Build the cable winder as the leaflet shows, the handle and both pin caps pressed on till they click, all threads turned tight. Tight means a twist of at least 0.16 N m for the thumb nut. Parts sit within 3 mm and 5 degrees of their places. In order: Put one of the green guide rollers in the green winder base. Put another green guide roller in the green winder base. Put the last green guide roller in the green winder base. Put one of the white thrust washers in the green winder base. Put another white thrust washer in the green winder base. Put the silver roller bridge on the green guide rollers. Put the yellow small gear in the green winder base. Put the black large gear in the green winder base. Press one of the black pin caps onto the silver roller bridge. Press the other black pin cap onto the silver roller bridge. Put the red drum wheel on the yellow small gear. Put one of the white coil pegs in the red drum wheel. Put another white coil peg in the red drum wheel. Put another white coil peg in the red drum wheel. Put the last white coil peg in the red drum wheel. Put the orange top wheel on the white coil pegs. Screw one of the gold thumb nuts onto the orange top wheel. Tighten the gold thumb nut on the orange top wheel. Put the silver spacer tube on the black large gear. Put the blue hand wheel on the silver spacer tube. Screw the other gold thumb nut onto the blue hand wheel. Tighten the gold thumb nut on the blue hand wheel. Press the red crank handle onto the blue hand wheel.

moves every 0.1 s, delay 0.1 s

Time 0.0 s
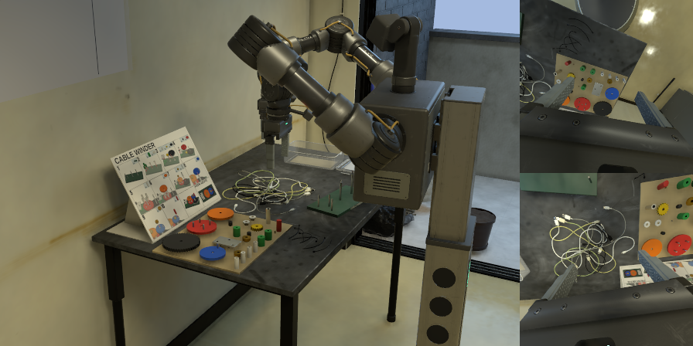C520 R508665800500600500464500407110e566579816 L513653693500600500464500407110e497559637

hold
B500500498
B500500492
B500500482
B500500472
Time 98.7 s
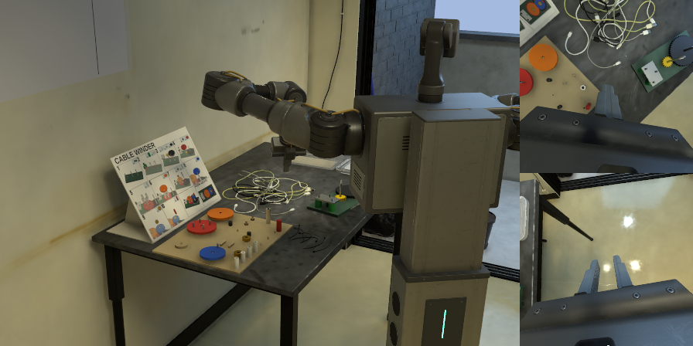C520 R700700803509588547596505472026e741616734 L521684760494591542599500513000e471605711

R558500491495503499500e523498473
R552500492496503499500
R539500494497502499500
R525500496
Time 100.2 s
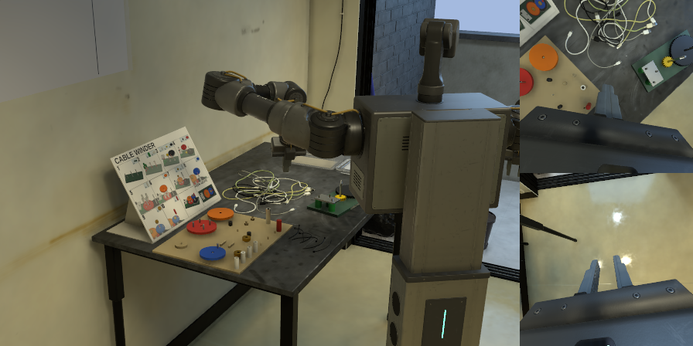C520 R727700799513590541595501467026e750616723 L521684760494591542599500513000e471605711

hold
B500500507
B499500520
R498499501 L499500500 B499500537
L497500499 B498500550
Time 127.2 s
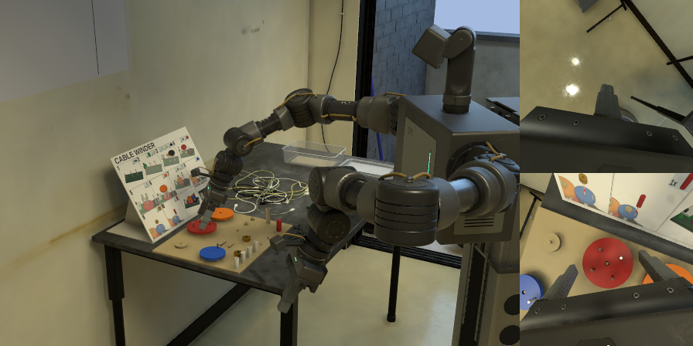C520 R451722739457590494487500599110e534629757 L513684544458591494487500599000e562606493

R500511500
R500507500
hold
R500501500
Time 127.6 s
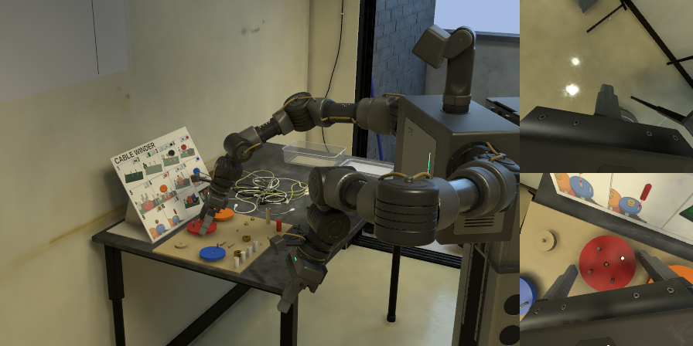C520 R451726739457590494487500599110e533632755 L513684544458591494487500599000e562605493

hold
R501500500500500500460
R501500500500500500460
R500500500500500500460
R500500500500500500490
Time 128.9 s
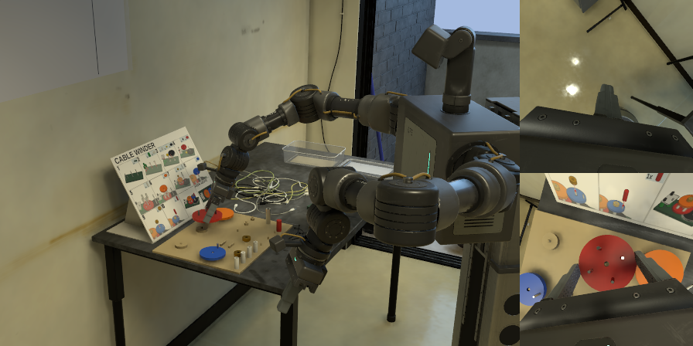C520 R460715744457590501502500600097e544625767 L513684544459591494487500599000e562606493

R549483526500520500500e536488527
R545485524500520500500
R544487524500521499500
R543488524499521499500
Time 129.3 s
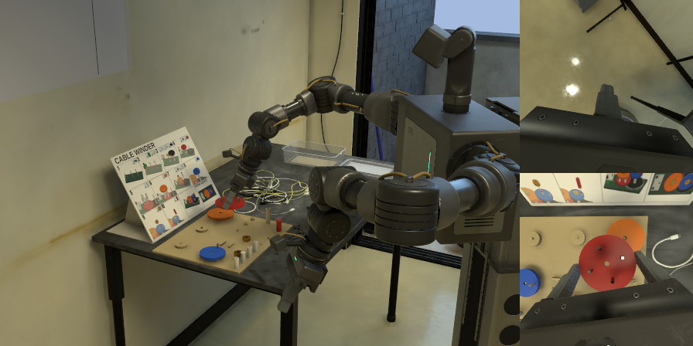C520 R476709753458590511525500597097e554622775 L513684544459591494487500599000e562606493

R545490524500521499500
R547491525500521500500
R549492526500521500500
R551493527500521500500
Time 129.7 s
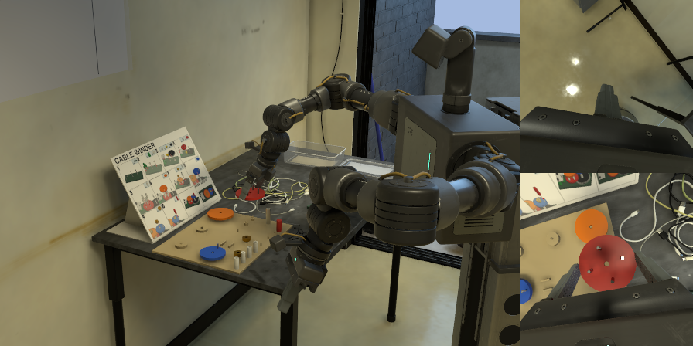C520 R493705762463590521551501586097e566621781 L513684544458591494487500599000e562606493

R552494527500521499500
R554495528500522499500
R556497529500522499500
R558497530500521499500
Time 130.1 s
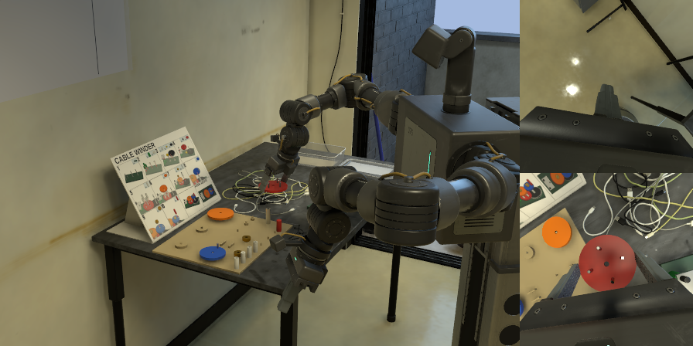C520 R516702774471590532575501566097e584622787 L513684544458591494487500599000e562606493

R557498529500520499500
R556499528500520499500
R554500527501521500500
R553500526501521500500e538490501 Le500499500
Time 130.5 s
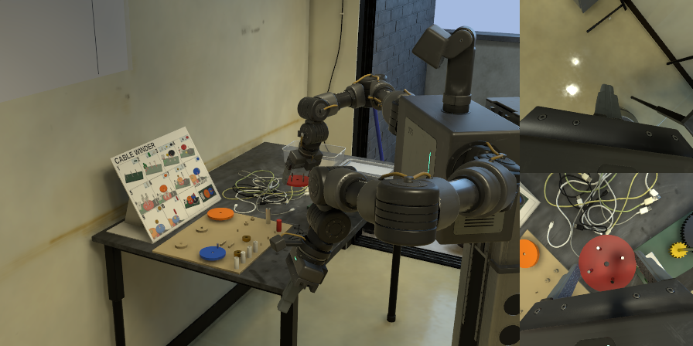C520 R537701786481591538590501544097e601622789 L513684544458591494487500599000e562606493

R553500525500521499500e535481499 Le500498500
R552499525500521499500e532473497
R552499525500520500500e530472496
R552500525500519500500e528468494
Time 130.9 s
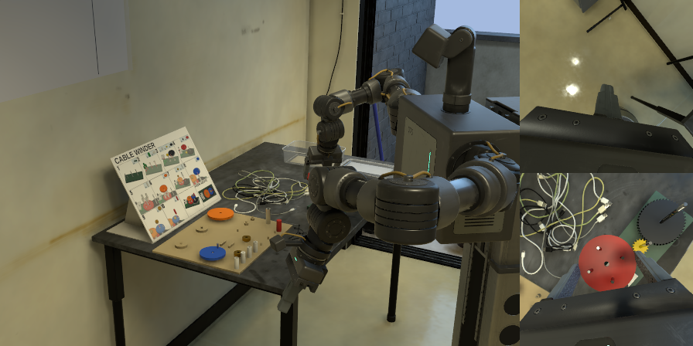C520 R557701796493590542599500516097e614613789 L513684544458591494487500599000e562605493

R544502521500516500500e520470494
R531505515500513500500e508480496
R516507508500508500500e501491498
R506509503e498499500
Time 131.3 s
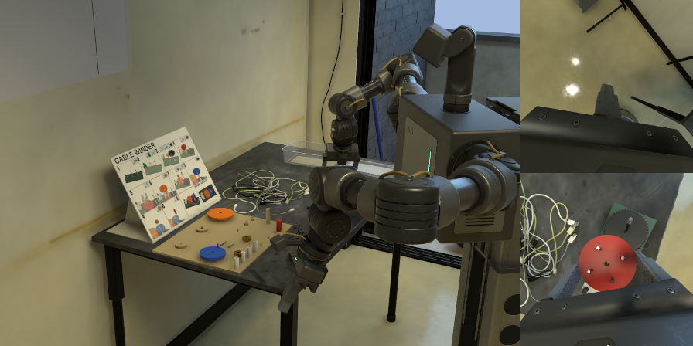C520 R572702803501590543600500498097e619605787 L513683544458591494487500599000e562605493

R501508501
R500504500
hold
hold
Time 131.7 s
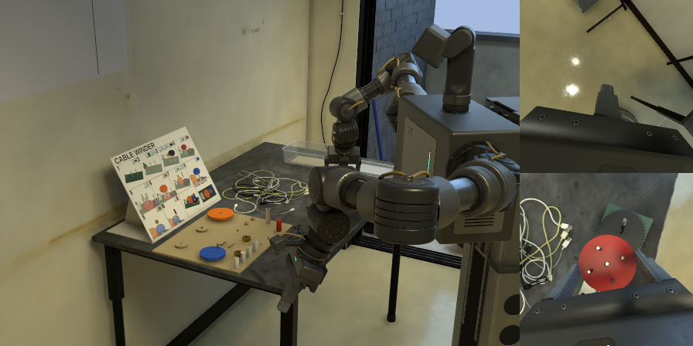C520 R573705804502590543600500494097e619605787 L513684544458591494487500599000e562605493

hold
hold
R500501499
R500503498500501500500
R500505498
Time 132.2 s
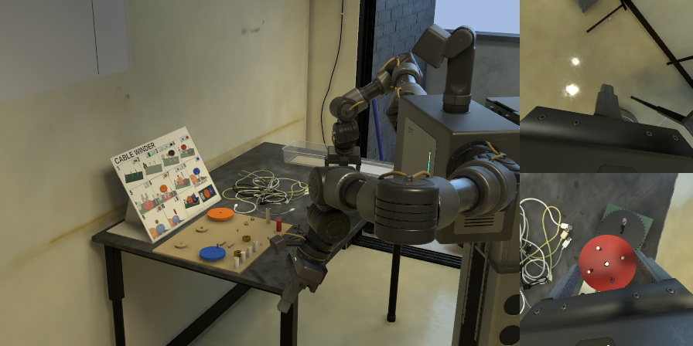C520 R573705804502590543600500494097e618606787 L513684544458591494487500599000e562605493

R500508499
R500515500
R500523500
R500528500
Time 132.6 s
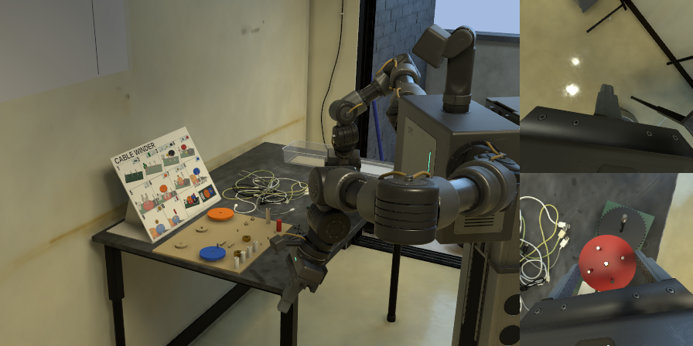C520 R573709803503590543600500493097e617607788 L513684544458591494487500599000e562605493

R500531499
R500528500
R500521500
R501512499
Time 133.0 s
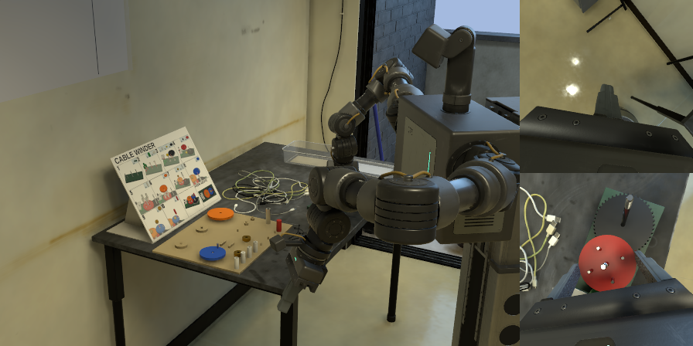C520 R573720804503590543600500494097e611611789 L513684544458591494487500599000e562605493

R501504499
hold
hold
R500500500500500500510
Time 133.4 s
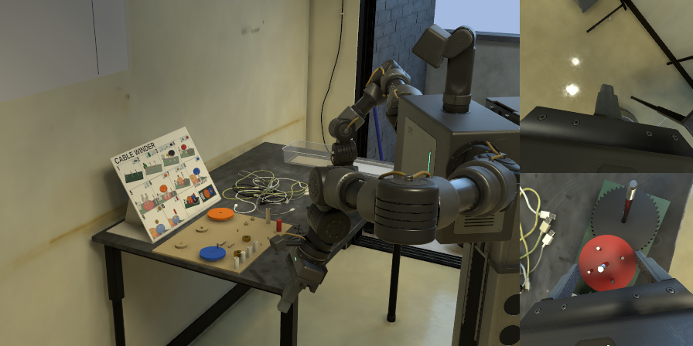C520 R573723804503590543600500494097e609612789 L513684544458591494487500599000e562605493

R500500500500500500508
hold
hold
R500496499
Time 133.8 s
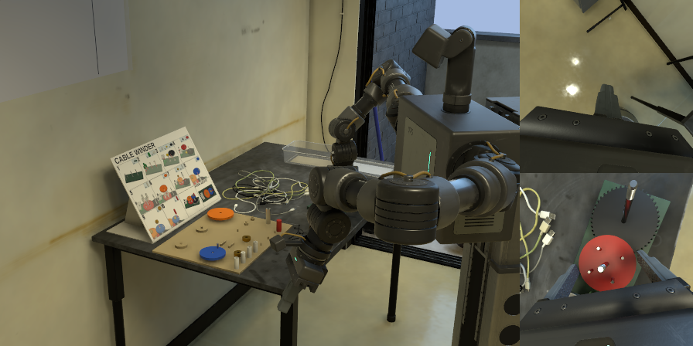C520 R573723804503590543600500494105e609612789 L513684544458591494487500599000e562605493

R500490498
R499479493
R497468486e514492498
R489465479501495500460e508497499
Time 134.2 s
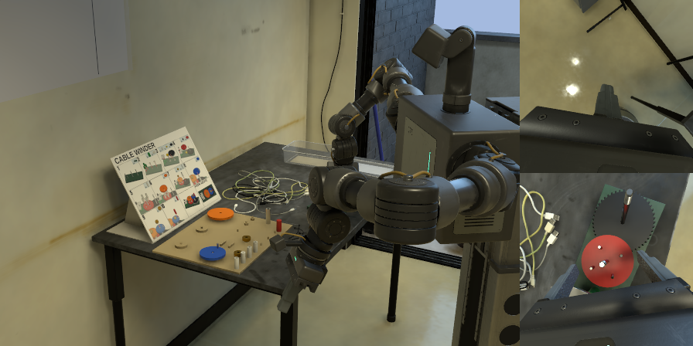C520 R573716801502591542600500494105e612610788 L513684544458591494487500599000e562605493

R478472476502488501460
R465482474502483501460
R455488473502481501460
R450492472502480501460
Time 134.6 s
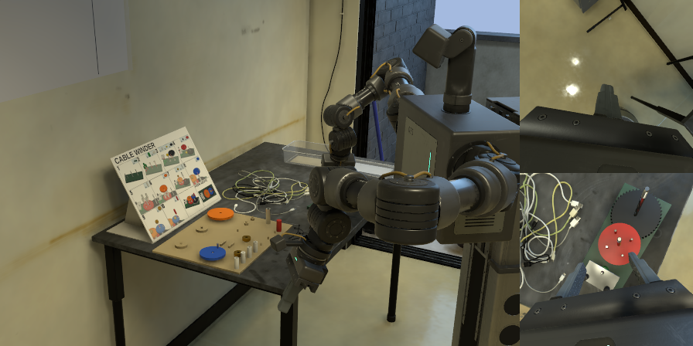C520 R561707791493589544599502513065e608611789 L513684544458591494487500599000e562605493

R451493472503480501461
R453493472503479501500
R454493472503479501500
R453493472502479501500
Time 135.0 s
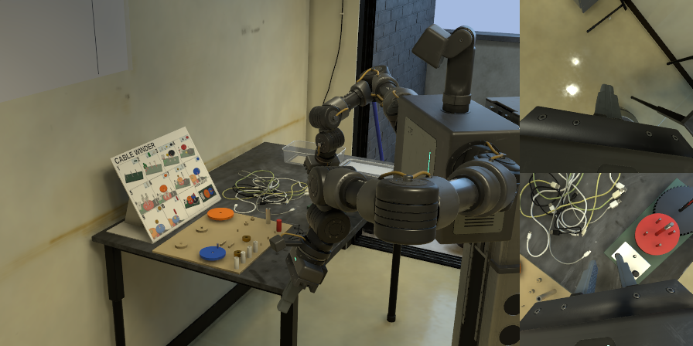C520 R545705781481588544593502537027e598616789 L513684544458591494487500599000e562605493

R453494470502480502500
R453494469502480502500
R456495467502480502500
R458496466503479501500
